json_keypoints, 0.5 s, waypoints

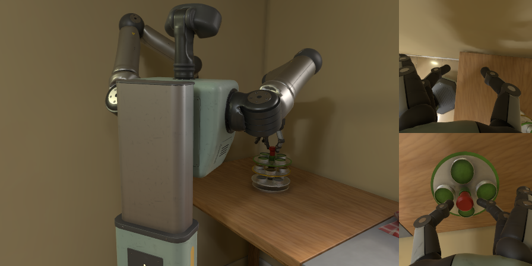R 627 -158 191, -1 1 -100, 61 79 0, 44, tips 0 -32 145, 23 95 136, 0 30 146, -23 98 133. L 497 277 299, 24 44 -87, 87 -49 0, 59, tips 0 40 145, 23 -101 131, 0 -38 147, -23 -102 129. Base. Camera -836 -468 582, 88 41 -22, 42 -91 1
{"right": {"points": [627.7, -158.8, 311.4, 607.3, -183.6, 191.4, 646.7, -132.6, 191.5], "thumb": [0.0, -32.4, 145.0], "index": [23.0, 94.8, 135.5], "middle": [0.0, 29.8, 146.3], "ring": [-23.0, 97.6, 133.4]}, "left": {"points": [468.8, 225.1, 403.5, 532.1, 258.1, 299.2, 462.7, 296.7, 299.5], "thumb": [0.0, 39.6, 144.8], "index": [23.0, -100.6, 131.0], "middle": [0.0, -37.5, 146.8], "ring": [-23.0, -102.5, 129.0]}, "base": [0.0, 0.0, 0.000]}

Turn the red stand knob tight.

{"right": {"points": [627.6, -159.4, 311.8, 640.3, -188.0, 191.4, 614.0, -128.2, 192.2], "thumb": [0.0, -33.6, 145.0], "index": [23.0, 102.4, 129.3], "middle": [0.0, 30.0, 146.2], "ring": [-23.0, 102.7, 129.0]}, "left": {"points": [469.3, 224.9, 403.4, 532.4, 257.7, 298.8, 462.7, 296.4, 299.2], "thumb": [0.0, 39.6, 145.6], "index": [23.0, -103.5, 129.0], "middle": [0.0, -37.9, 146.8], "ring": [-23.0, -102.1, 129.4]}, "base": [0.1, -0.2, 0.001]}
